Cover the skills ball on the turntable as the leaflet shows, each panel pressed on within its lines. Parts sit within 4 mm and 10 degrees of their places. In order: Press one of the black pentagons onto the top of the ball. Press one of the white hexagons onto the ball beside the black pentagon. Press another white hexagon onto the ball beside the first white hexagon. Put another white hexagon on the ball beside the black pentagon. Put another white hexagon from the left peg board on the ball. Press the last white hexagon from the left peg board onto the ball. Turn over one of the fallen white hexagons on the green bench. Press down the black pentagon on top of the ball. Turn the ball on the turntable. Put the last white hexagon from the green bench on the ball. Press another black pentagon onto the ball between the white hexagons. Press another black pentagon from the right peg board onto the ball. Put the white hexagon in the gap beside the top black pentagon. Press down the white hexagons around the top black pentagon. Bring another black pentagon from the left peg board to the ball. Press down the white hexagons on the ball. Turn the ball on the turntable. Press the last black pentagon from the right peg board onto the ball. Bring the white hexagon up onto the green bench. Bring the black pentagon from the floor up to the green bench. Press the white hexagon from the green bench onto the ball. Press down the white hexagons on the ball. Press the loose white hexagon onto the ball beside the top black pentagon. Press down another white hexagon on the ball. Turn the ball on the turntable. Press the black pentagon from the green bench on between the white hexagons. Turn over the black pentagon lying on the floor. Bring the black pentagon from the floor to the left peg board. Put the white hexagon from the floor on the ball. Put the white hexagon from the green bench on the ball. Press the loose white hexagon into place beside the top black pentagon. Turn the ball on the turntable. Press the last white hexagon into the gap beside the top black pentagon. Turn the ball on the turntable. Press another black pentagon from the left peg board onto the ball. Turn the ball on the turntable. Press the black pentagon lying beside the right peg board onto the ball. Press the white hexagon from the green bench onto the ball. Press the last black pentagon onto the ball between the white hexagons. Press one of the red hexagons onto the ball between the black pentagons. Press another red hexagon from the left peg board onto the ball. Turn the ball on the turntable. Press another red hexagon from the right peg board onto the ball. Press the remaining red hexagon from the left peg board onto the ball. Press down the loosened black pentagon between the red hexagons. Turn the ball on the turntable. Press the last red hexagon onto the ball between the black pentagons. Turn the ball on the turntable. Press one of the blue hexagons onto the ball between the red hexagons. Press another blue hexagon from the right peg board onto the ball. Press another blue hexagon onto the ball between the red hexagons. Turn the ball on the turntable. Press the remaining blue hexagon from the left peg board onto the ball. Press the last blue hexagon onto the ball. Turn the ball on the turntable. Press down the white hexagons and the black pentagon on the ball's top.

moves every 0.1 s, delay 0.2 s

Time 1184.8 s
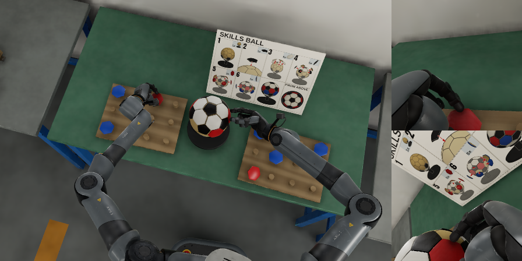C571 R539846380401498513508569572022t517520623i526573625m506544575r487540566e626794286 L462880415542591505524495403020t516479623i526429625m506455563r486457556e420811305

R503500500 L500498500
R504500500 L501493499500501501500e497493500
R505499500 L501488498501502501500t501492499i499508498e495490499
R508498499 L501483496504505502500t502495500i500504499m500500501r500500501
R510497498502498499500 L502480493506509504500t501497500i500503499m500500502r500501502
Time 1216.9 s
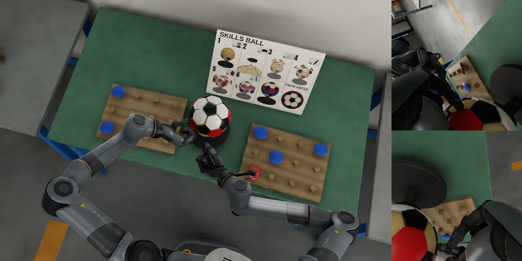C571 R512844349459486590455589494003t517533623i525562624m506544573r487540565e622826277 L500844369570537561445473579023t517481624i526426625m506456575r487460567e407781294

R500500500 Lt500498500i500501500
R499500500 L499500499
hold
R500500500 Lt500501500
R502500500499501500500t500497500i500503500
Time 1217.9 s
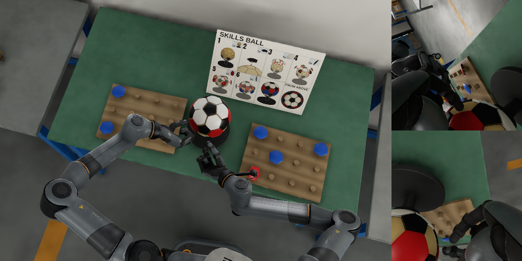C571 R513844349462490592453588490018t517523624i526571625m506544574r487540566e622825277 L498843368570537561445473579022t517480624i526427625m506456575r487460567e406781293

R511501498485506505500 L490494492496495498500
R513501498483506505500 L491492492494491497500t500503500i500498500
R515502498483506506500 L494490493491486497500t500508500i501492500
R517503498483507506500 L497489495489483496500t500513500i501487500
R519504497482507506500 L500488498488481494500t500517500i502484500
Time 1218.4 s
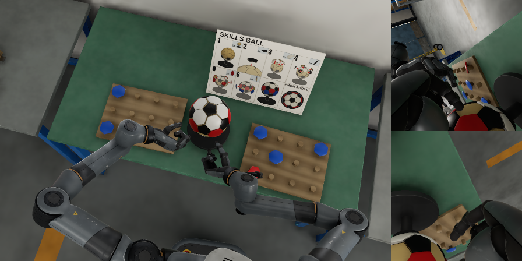C571 R519846348471513595443577472024t517519623i526574625m506544575r487540567e626819278 L492840364564540566436481574023t517481624i526426625m506456575r487460567e403779286

R519504497482507506500 L502487499487480494500t500518500i502483500
R520504498483506506500e510486492 L504486501486479494500t500514500i501487500
R520504498483506506500e511486491 L507484503486478494500
R521506497483506506500e510483492 L509484505486478494500
R521506498483506506500 L510483506486478494500
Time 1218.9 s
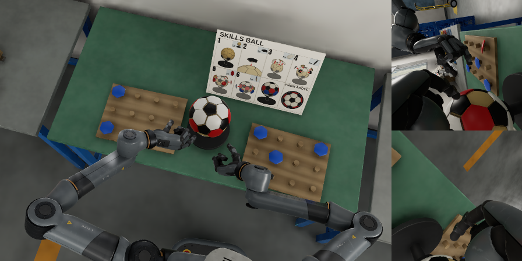C571 R530849346480541589431558457024t517519623i526574625m506544575r487540567e632811274 L492834364542552574412504547058t517505624i528403625m506456575r487460567e399775278

R522507498483507506500 L512484507486479494500
R522507498483507506500 L513484508487479494500
R522508498482506506500 L514484510487479494500
R522509497482506506500 L515485510486479494500e507508517
R522509498482506505500 L516485512486478494500
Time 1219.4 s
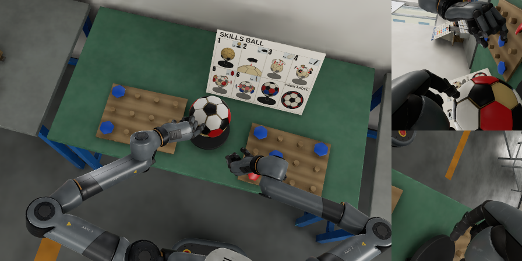C571 R542854344484565574419534452024t517519623i526574625m506544575r487540567e637802269 L498826368519569570403522504060t517506624i528402625m506456575r487460567e400774279

R521510497482506505500 L516487512486478494500
R520509498483506506500 L516487513487478494500
R520510497483507506500 L517488513487479494500
R518510498483507506500 L516490513487479494500
R517511498482506506500 L515492513487478494500
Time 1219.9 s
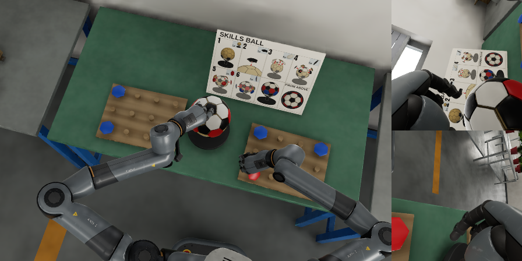C571 R554860342483584551411509455024t517519623i526574625m506544575r487540567e639799266 L506820373502585552414528458060t517506624i528402625m506456575r487460567e406777291

R515512498482506506500 L515494512486478494500
R514512498483506506500 L514497511486479494500e526497524
R513512498483506506500 L512500511487479495500e525496521
R511512498483506506500 L510501510487479495500e525497519
R508512499484506505500 L508503508487480495500
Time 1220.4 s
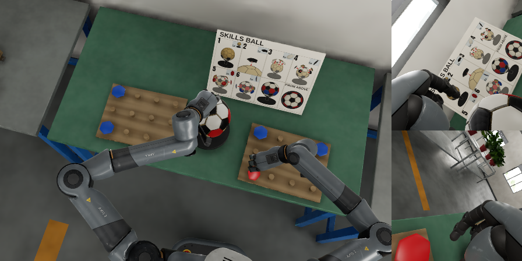C571 R562866340477594523407485467024t517519623i526574625m506544575r487540567e638803266 L514817379496596526442519421060t517506624i528402625m506456575r487460567e418777305

R505512499486506504500 L507505507489483495500
R503511499488505504500 L504507505491486496500
R502510498491503503500 L502508503493489497500
R501509498494502502500 L502508502496493498500
R499508498 L501509501498496499500
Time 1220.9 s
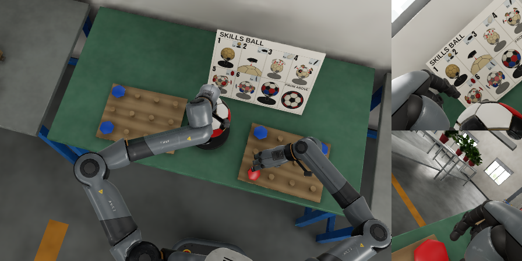C571 R565873338469595500406469483024t517519623i526574625m506544575r487540567e636809269 L518820382499600504472503404060t517506624i528402625m506456575r487460567e429777313

L500506500499498499500
R499501500500500500500 L500502500
R500500500 L500500500500500500500
hold
hold
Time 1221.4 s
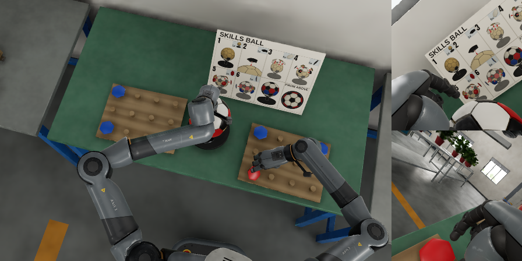C571 R565875338468595497407468485024t517519623i526574625m506544575r487540567e635811269 L518823382501600500478500403060t517506624i528402625m506456575r487460567e431779314

L498503498
L496507497500500501500
L495508497
L495508498
L498510499
L500511499
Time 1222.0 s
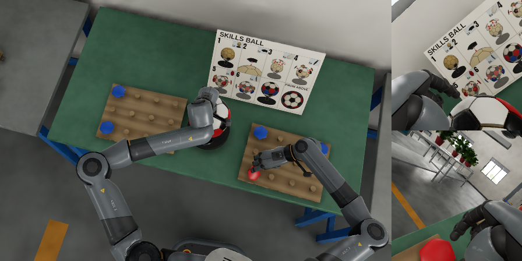C571 R565875338468595497407468485024t517519623i526574625m506544575r487540567e635811269 L517825381500600500478500403060t517506624i528402625m506456575r487460567e430780314

L500510499
L500508500500501500500
L500507500499508501500
L500506501499517501500i500501500e494497496
L500506502499528500500i500503500
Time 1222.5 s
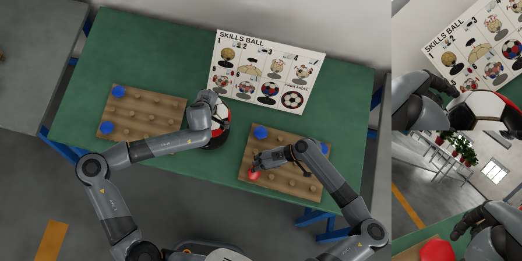C571 R565875338468595497407468485024t517519623i526574625m506544575r487540567e635811269 L517829381500600501477501403062t517507623i528400625m506456575r487460567e429782313

L499504502500536500500t499497501
L499504501500539500500t498495501i499505501
L500504502500540501500
L500504502500540501500t498494501i500506501
L500504502499539500500t497493501
